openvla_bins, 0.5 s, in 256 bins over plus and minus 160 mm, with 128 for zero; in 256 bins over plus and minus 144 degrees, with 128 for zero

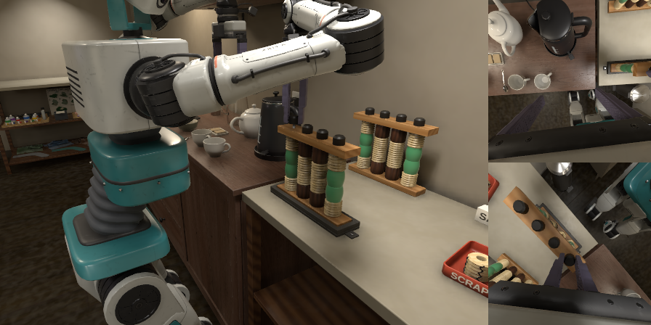R 132 -117 855, 2 93 37, -93 -11 34, 27. L -45 -272 1037, 2 93 37, 56 29 -78, 128. Base. Camera 443, -2 -93 -37

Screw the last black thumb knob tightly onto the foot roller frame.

128 134 130 128 128 128 0 128 128 128 128 128 128 255 128 128 128
